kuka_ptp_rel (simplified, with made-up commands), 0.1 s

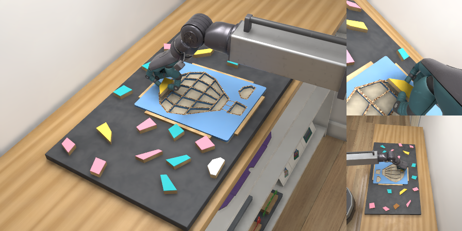R joints 4 93 245 2 -58 -3, 876 -44 47, -3 0 -100, 100 -3 -3, 5, tips 18 29 104, 18 65 105, 7 32 70, -8 29 64, -17 31 57. Torso joints 561. Base. Camera 404 806 830, 35 -65 -68, -91 -40 -8

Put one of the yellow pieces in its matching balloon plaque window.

PTP_REL {A1 -0.08, A2 -0.23, A3 0.6, A4 -0.05, A5 0.23, A6 0.09}
GRIP(0.0)
